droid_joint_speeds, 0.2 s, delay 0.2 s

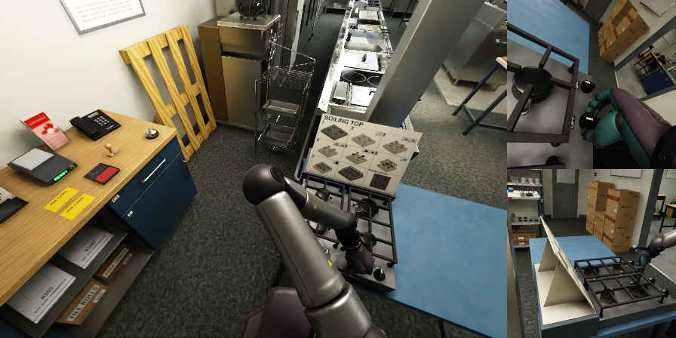R joints -50 73 -53 120 40 33 86, 362 -99 91, 0 0 -100, -36 -93 0, 28, tips 15 24 124, 24 66 125, 6 68 125, -10 43 56, -22 41 51. Torso joints 823. Base. Camera 16 183 886, 62 23 -75, 35 -94 0

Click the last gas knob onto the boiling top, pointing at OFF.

[0.02, 0.04, 0.05, -0.02, 0.03, -0.03, 0.01, 0.86, 0.000, 0.000, 0.000, 0.000, 0.000, 0.000, 0.000, 0.000, 0.000, 0.000, 0.000, 0.000, 0.000, 0.000, 0.000, 0.000, 0.000, 0.000, 0.00]
